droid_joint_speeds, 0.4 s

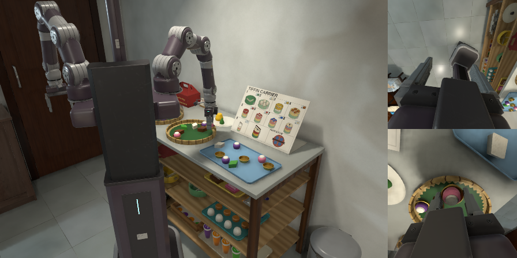R joints 46 44 55 69 -2 13 70, 305 -442 78, -1 0 -100, -92 40 1, 52. L joints 35 20 25 117 0 19 -19, 314 364 269, 0 0 -100, 27 -96 0, 94. Torso joints 879. Base. Camera -1199 -86 790, 89 -15 -43, -18 -98 -3

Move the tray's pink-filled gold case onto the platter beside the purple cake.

[-0.12, 0.44, -0.11, -0.33, 0.00, 0.01, 0.10, 0.47, 0.00, 0.00, 0.00, 0.00, 0.00, 0.00, -0.01, 0.00, 0.000, 0.000, 0.000, 0.000]
